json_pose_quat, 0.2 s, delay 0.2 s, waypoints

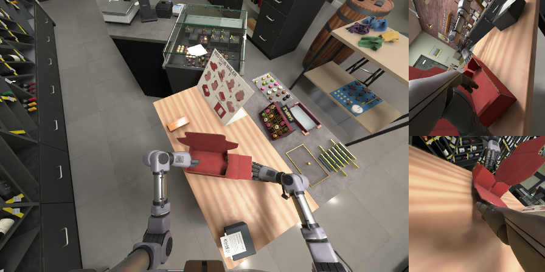R 322 -329 870, 2 3 -100, 47 88 4, 29, tips 56 104 74, 30 143 97, 5 153 102, -20 145 97, -44 122 86. L 402 92 965, 31 -17 -94, 16 98 -12, 93, tips 15 7 124, 26 -102 125, 5 -101 125, -11 -40 66, -27 -38 60. Base. Head 0 66. Camera 219 0 1729, 41 0 -91, 0 -100 0
{"right": {"position": [0.322, -0.329, 0.870], "rotation": [0.004, 0.244, 0.970, 0.018], "gripper": 0.029, "thumb": [0.056, 0.104, 0.074], "index": [0.030, 0.143, 0.097], "middle": [0.005, 0.153, 0.102], "ring": [-0.020, 0.145, 0.097], "little": [-0.044, 0.122, 0.086]}, "left": {"position": [0.402, 0.092, 0.965], "rotation": [0.164, 0.068, 0.981, -0.073], "gripper": 0.093, "thumb": [0.015, 0.007, 0.124], "index": [0.026, -0.102, 0.125], "middle": [0.005, -0.101, 0.125], "ring": [-0.011, -0.040, 0.066], "little": [-0.027, -0.038, 0.060]}, "base": [0.000, 0.000, 0.000], "head": [0.001, 1.153]}

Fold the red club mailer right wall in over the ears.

{"right": {"rotation": [0.004, 0.244, 0.970, 0.017], "index": [0.030, 0.144, 0.096], "middle": [0.005, 0.154, 0.102]}, "left": {"position": [0.403, 0.092, 0.976], "rotation": [0.163, 0.057, 0.982, -0.082], "gripper": 0.096, "thumb": [0.016, 0.012, 0.123], "index": [0.026, -0.106, 0.124], "middle": [0.005, -0.107, 0.125]}, "base": [0.000, -0.001, 0.000], "head": [-0.001, 1.153]}
